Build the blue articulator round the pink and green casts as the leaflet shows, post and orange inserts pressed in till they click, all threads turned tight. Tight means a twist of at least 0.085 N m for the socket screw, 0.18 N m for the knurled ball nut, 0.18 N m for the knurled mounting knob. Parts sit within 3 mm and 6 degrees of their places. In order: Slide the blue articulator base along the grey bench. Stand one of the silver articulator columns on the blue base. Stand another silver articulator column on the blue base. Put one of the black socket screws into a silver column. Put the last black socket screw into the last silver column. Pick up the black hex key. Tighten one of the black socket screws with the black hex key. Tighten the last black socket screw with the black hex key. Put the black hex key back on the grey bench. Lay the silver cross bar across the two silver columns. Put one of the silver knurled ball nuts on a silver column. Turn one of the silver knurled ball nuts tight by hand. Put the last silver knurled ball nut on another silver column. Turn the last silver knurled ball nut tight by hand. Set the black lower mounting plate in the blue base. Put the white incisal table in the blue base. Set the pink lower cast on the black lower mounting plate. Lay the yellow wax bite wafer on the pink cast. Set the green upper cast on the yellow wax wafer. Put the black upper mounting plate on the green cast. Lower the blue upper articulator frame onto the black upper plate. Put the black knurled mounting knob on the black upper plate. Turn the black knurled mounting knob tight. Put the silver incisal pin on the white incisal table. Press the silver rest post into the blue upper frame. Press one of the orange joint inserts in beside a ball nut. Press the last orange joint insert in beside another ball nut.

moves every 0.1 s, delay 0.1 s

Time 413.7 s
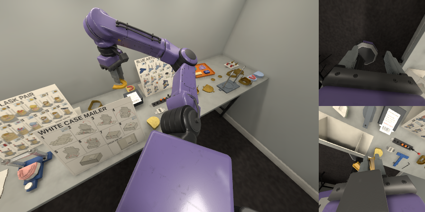C551 R451582355500600500544500590018e527561363 L384618167500600500451500587073e445572109 E430552

B489499592
B489499591
B490499589
L501499500 B490499587
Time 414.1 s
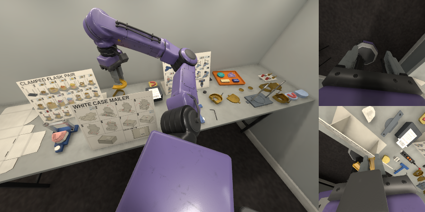C551 R451582355500600500544500590018e527561363 L384618167500600500451500587073e445572109 E430552

B490499585
B490499581
B491499577
R501500501 B492499573
